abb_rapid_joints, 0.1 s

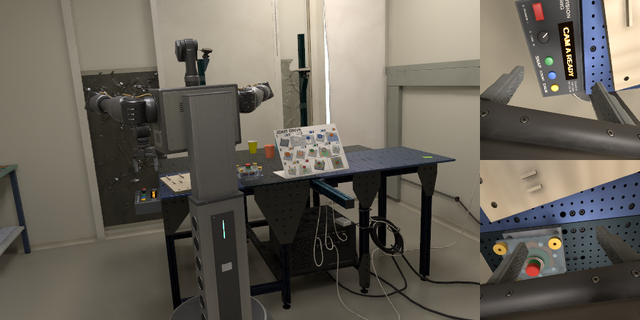R joints 97 47 -116 107 -69 -1 65, 484 -348 124, 0 0 -100, 99 -12 0, 102. L joints 98 20 -115 106 -67 1 -41, 487 156 132, 0 0 -100, -57 -82 0, 102. Torso joints 788. Base. Camera -1589 568 574, 89 -42 -20, -44 -90 -7
T_ROB_R: MoveAbsJ [97.0,47.2,-115.6,107.1,-69.1,-1.4,65.3], vmax, fine, tool0;
T_ROB_R: g_MoveTo 102.3;
T_ROB_L: MoveAbsJ [97.7,20.3,-114.9,106.0,-66.7,1.2,-40.6], vmax, fine, tool0;
T_ROB_L: g_MoveTo 102.3;
Set_torso [787.6];
Set_base [0.0,0.0,0.0];

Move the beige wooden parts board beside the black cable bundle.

T_ROB_R: MoveAbsJ [96.4,42.6,-117.0,102.0,-66.9,0.0,61.0], vmax, fine, tool0;
T_ROB_L: MoveAbsJ [98.4,13.0,-116.7,99.2,-64.2,4.3,-65.0], vmax, fine, tool0;
Set_torso [785.7];
